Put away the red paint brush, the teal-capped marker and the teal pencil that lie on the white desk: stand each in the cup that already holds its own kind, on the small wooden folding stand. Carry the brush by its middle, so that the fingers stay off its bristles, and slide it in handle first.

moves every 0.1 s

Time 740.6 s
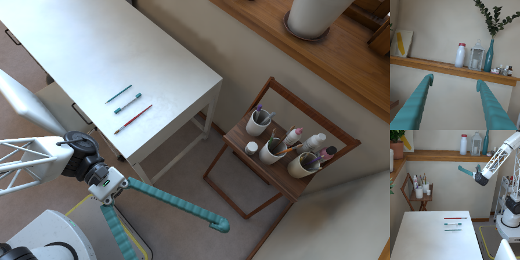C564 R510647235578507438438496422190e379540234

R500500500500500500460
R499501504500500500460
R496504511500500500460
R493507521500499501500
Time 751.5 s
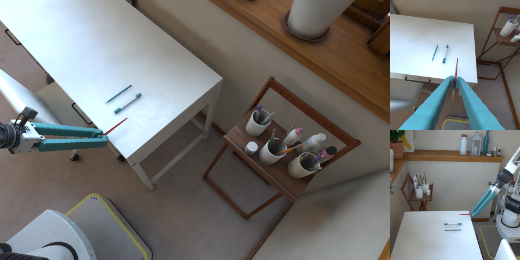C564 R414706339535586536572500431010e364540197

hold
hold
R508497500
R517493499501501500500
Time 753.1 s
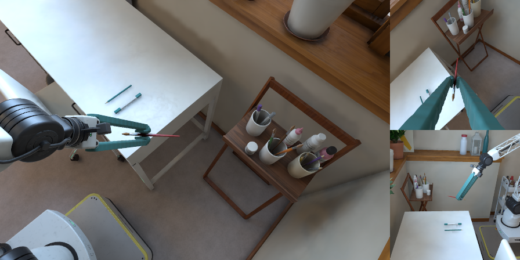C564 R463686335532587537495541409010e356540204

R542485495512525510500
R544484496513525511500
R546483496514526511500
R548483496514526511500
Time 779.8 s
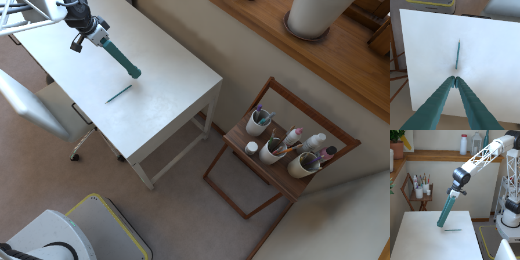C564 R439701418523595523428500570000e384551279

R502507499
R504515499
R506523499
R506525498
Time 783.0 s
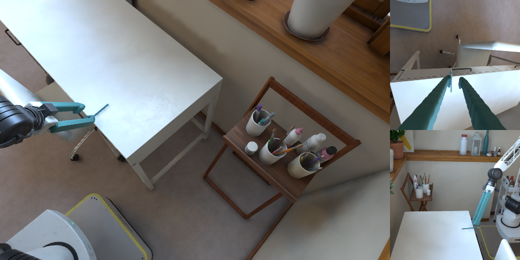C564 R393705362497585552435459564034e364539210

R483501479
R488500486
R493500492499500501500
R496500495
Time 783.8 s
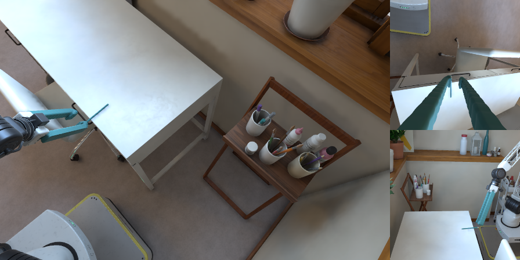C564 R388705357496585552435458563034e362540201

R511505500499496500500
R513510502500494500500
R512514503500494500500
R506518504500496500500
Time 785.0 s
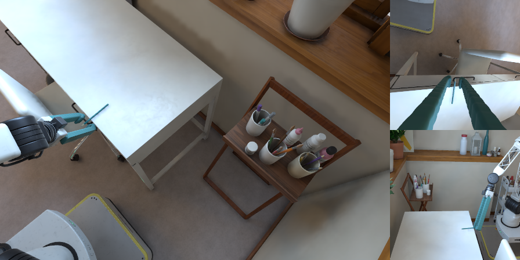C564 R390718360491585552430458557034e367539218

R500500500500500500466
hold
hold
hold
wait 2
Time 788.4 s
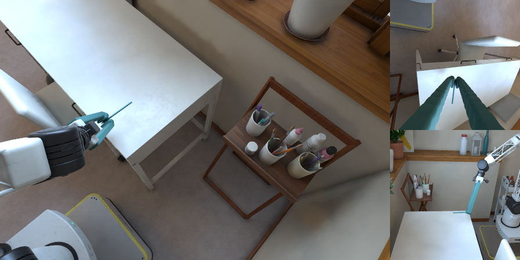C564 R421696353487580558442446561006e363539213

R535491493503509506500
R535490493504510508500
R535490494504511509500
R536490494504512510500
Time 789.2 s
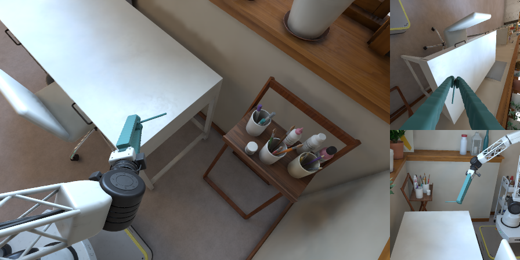C564 R453687346486566574484425564006e375539222

R549485491507516514500
R554484490507517515500
R558483489508519516500
R559483488509520517500
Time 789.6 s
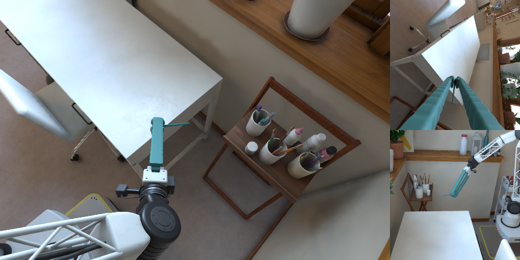C564 R476680341491554584517418555006e389541225

R560483488509520517500
R561483488509520517500
R560483487509520517500
R560483486509520516500
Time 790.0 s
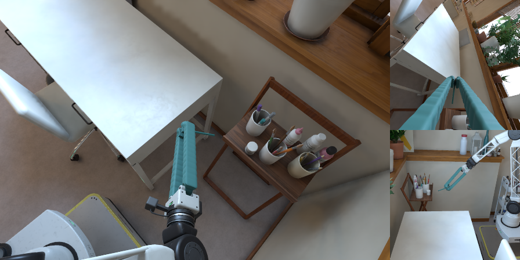C564 R502672334503542591551421535006e402543224

R560483486509520516500
R560485485509520517500
R560485484509520517500
R560486484509521517500
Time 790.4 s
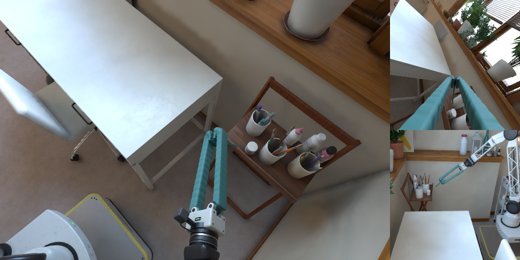C564 R527666327517533593575435509006e412545222

R560486483509521517500
R560487482509521517500
R560488481509521517500
R559489479509521517500
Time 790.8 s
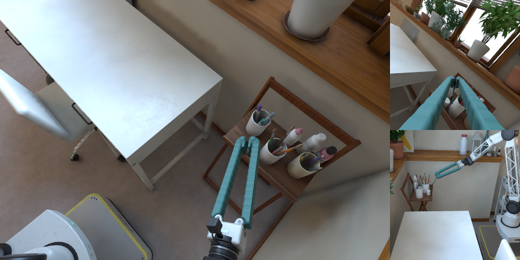C564 R553661318535528590588457479006e418547220

R559489479509521517500
R559491479509521517500
R560492479508521516500
R560493481507520515500
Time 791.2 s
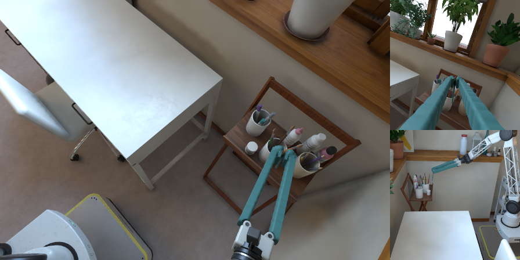C564 R578657309550528582586484452006e423548219

R561493486506518513500
R559495493505514510500
R555497500504511507500
R546498508503507503500
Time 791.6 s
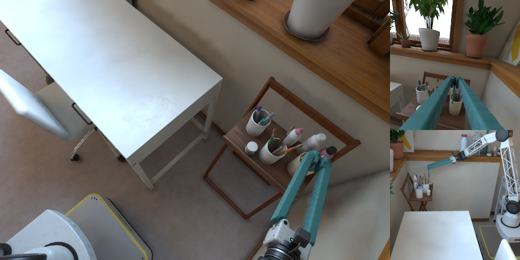C564 R602655305559531575579500438006e431551221

R536500513502505501500
R524501514
R514501512
R507500509
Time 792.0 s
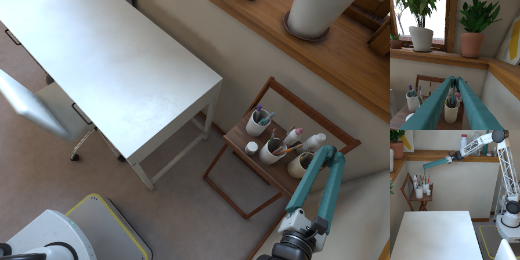C564 R611656310561530573577502436006e439554223

R503500506
R502500503
hold
hold
R500500500
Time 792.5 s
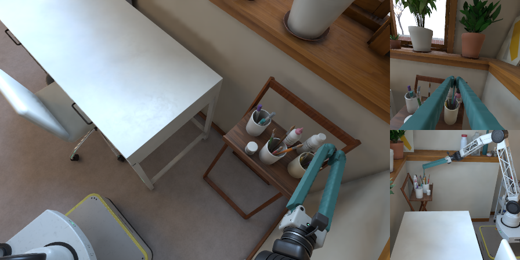C564 R612656311561530573577501436006e440555224

hold
hold
R499507500
R499515499
R499524498502500499500
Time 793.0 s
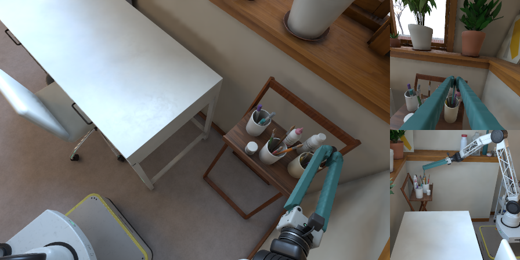C564 R612660311561530573577501436006e441555224

R498530497503500498500
R498534497504500497500
R498536497504500497500
R499534498504499497500
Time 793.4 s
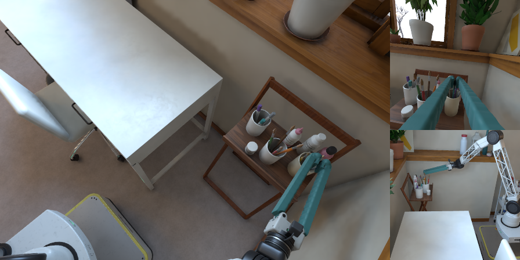C564 R611674309563523574576502435006e451560224

R499529498503499498500
R499523499502499499500
R498518499501500499500
R499513499
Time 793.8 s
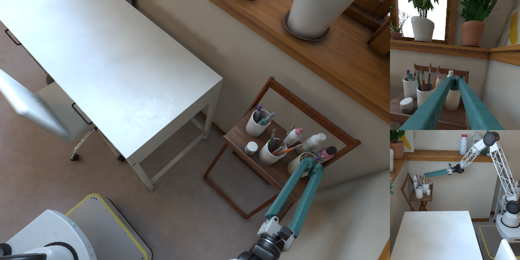C564 R611684309563520575577502436006e460566224

R499510500500500500511
R500506500
R500502500500500500500
hold
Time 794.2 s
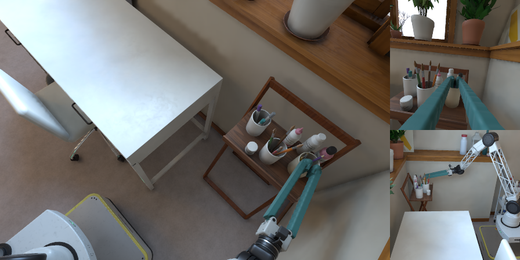C564 R611686309563519575577502436006e462567224

hold
hold
hold
hold
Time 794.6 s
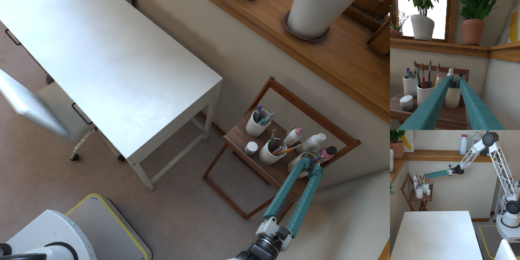C564 R611686309563520575577502436017e462567224

hold
hold
R495495495
R490491488500500500540
R484485480500500500540
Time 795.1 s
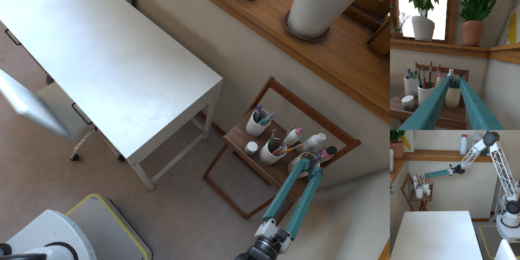C564 R609684306563519575576502435017e459565223

R480483474500500500540
R474477468500500500540
R471478465500499501540
R473479467500499500538
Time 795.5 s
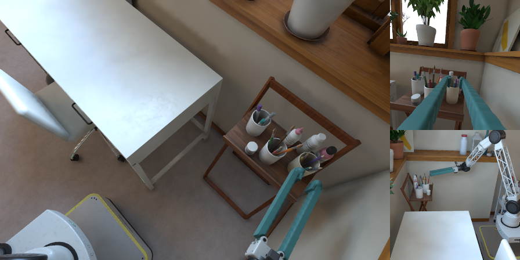C564 R598675294563519575576502435040e447558216

R478483472
R484488481
R489492487
R495497494
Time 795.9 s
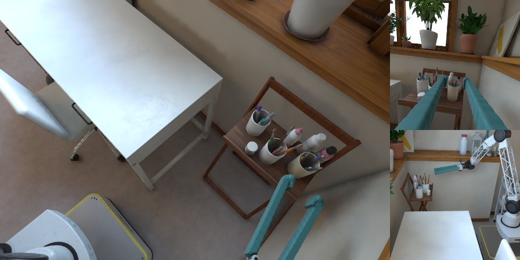C564 R591670285563519575576502435070e438554212

hold
hold
R500499500
hold
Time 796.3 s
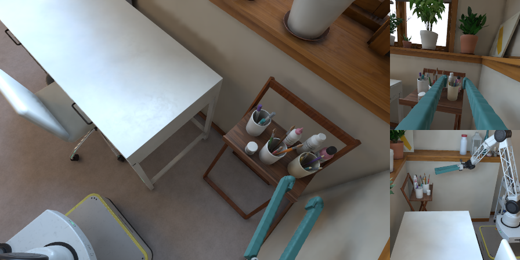C564 R590670284563519575577502436070e438554212

hold
hold
hold
hold
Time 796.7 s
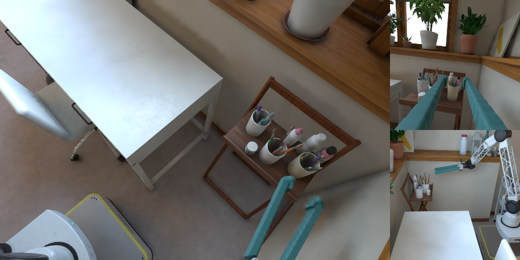C564 R590670284563519575577502436070e438554212

hold
hold
hold
hold
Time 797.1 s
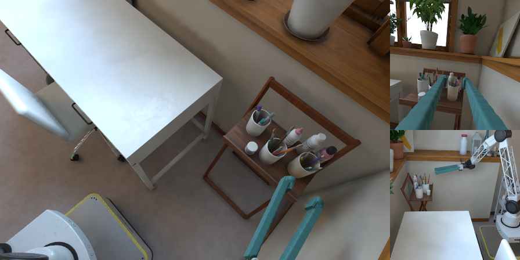C564 R590670284563519575577502436070e438554212

done
